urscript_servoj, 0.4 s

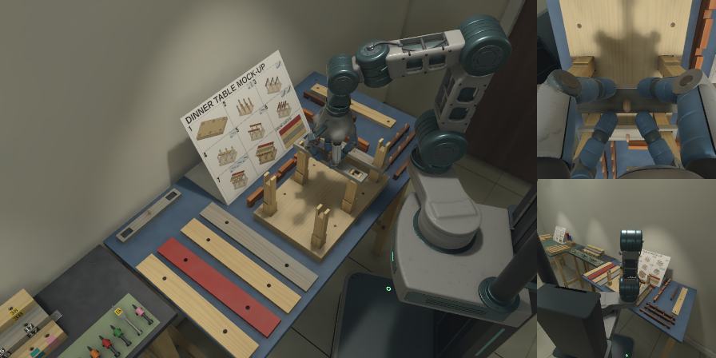R joints 70 -81 -9 123 0 67 83, 382 -101 1020, 0 0 -100, 33 -95 0, 38, tips 0 -29 158, 30 0 157, 0 28 157, -28 0 158. Torso joints 586. Base. Camera 342 727 1881, 16 -63 -76, -97 -24 0
servoj([1.2182, -1.4221, -0.1620, 2.1405, 0.0022, 1.1631, 1.4407])
rq_move(195)
set_thumb([0.000, -0.029, 0.158])
set_index([0.030, 0.000, 0.157])
set_middle([0.000, 0.028, 0.157])
set_ring([-0.028, 0.000, 0.158])
set_torso([0.586])
set_base([0.000, 0.000, 0.0000])

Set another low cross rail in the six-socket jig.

servoj([1.2161, -1.4193, -0.0912, 2.2503, 0.0015, 0.9826, 1.4409])
rq_move(218)
set_thumb([0.000, -0.018, 0.154])
set_index([0.017, 0.000, 0.152])
set_middle([0.000, 0.014, 0.151])
set_ring([-0.012, 0.000, 0.151])
set_base([0.000, 0.000, -0.0003])
